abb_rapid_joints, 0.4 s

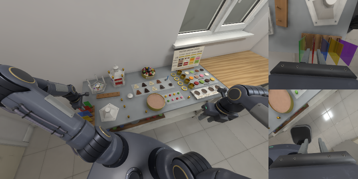R joints -27 -10 -29 118 -27 72 6, 301 -308 314, 0 0 -100, 0 -100 0, 35. L joints 60 20 9 111 -26 36 -93, 273 504 119, 0 -1 -100, -87 -50 1, 24. Torso joints 560. Base. Head 14 52. Camera 44 19 787, 60 15 -79, 24 -97 0
T_ROB_R: MoveAbsJ [-26.7,-10.4,-29.4,118.3,-26.6,71.9,6.2], vmax, fine, tool0;
T_ROB_R: g_MoveTo 35.4;
T_ROB_L: MoveAbsJ [60.2,20.1,8.9,110.6,-26.1,36.4,-93.1], vmax, fine, tool0;
T_ROB_L: g_MoveTo 24.0;
Set_torso [560.4];
Set_base [0.0,0.0,0.0];
Set_head [13.8,51.9];

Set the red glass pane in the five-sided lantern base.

T_ROB_R: MoveAbsJ [-26.7,-10.4,-29.5,118.3,-26.6,71.8,6.2], vmax, fine, tool0;
T_ROB_L: MoveAbsJ [61.7,21.4,10.5,110.8,-28.3,35.3,-91.2], vmax, fine, tool0;
T_ROB_L: g_MoveTo 0.0;
Set_base [-0.1,-0.1,0.0];
